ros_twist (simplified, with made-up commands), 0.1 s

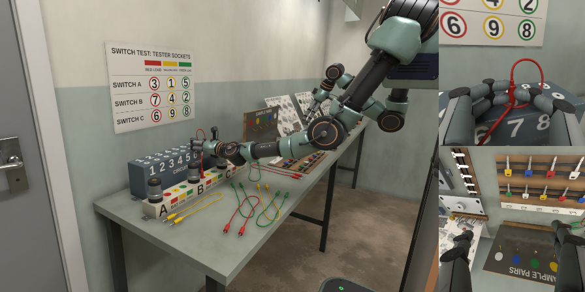R 426 -294 223, 42 -15 -89, -5 98 -19, 126, tips 0 -75 146, 12 74 147, -12 74 147. L 730 243 145, 98 -21 0, -21 -98 -4, 5, tips 0 11 129, 12 -11 131, -12 -10 131. Base. Camera 41 1017 420, 57 -77 -28, -81 -59 1

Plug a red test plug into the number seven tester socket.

right_twist: {linear: {x: 0.000, y: 0.000, z: 0.000}, angular: {x: 0.00, y: 0.00, z: 0.00}}
right_gripper: {position: 0.126}
right_thumb: {thumb_x: 0.000, thumb_y: 0.000, thumb_z: 0.000}
right_index: {index_x: 0.000, index_y: 0.000, index_z: 0.000}
right_middle: {middle_x: 0.000, middle_y: 0.000, middle_z: 0.000}
left_twist: {linear: {x: 0.006, y: -0.006, z: 0.011}, angular: {x: -0.02, y: 0.00, z: -0.03}}
left_gripper: {position: 0.000}
left_thumb: {thumb_x: 0.000, thumb_y: 0.000, thumb_z: 0.000}
left_index: {index_x: 0.000, index_y: 0.000, index_z: 0.000}
left_middle: {middle_x: 0.000, middle_y: 0.000, middle_z: 0.000}
cmd_vel: {linear: {x: 0.000, y: 0.000}, angular: {z: 0.00}}
